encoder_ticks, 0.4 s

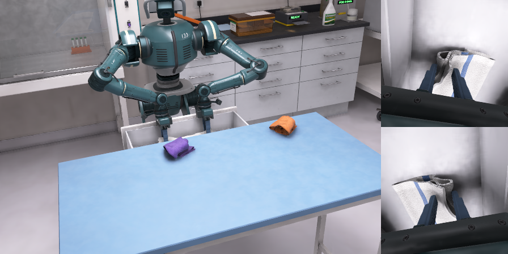R joints 83 34 -126 125 -133 65 17, 321 -128 740, 19 0 -98, -98 0 -19, 31. L joints 63 34 -103 122 -135 81 6, 317 92 744, 17 0 -99, 98 -1 17, 31. Torso joints 365. Base. Camera 1954 -465 1648, -86 25 -45, 30 95 -5
2989,2430,611,3467,535,2785,2239,31,2764,2433,875,3439,516,2968,2112,31,365,0,0,2048

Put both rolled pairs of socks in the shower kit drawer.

3135,2464,677,3481,841,2796,2069,43,2885,2489,1007,3455,815,3042,2014,47,365,0,0,2048
